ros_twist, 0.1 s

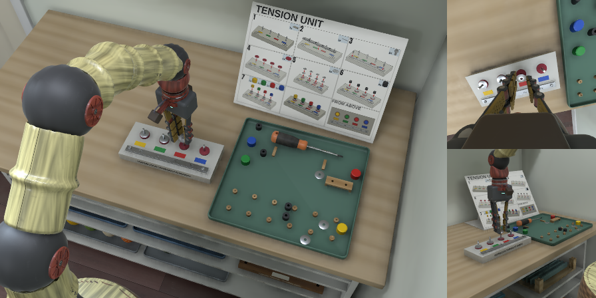R 577 174 82, 0 1 -100, 7 -100 -1, 23. Camera 35 -401 1153, 44 35 -83, 60 -80 -3

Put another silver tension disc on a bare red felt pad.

twist: {linear: {x: 0.001, y: 0.000, z: -0.026}, angular: {x: 0.00, y: 0.00, z: 0.00}}
gripper: {position: 0.020}
